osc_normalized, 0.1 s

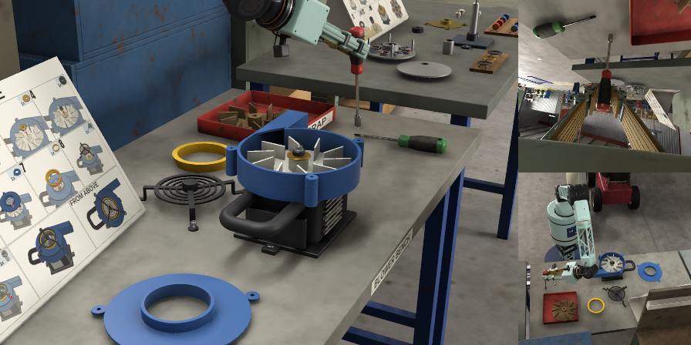R 573 -510 187, -70 -55 -46, 61 -79 1, 31. Base. Camera 817 1107 603, -3 -92 -40, -100 3 0

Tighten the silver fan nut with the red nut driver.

[-0.004, -0.008, 0.004, 0.067, -0.095, 0.004, 1.00, 0.000, 0.000, 0.000]
